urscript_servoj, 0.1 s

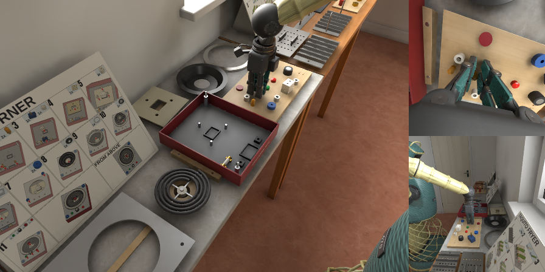R joints 148 45 20 117 -62 -58 40, 641 -345 40, -1 0 -100, -1 -100 0, 13. Torso joints 466. Camera 355 396 664, 37 -57 -74, -83 -56 1
servoj([2.5767, 0.7909, 0.3518, 2.0351, -1.0744, -1.0168, 0.6929])
rq_move(225)
set_torso([0.466])

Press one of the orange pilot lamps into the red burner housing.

rq_move(239)
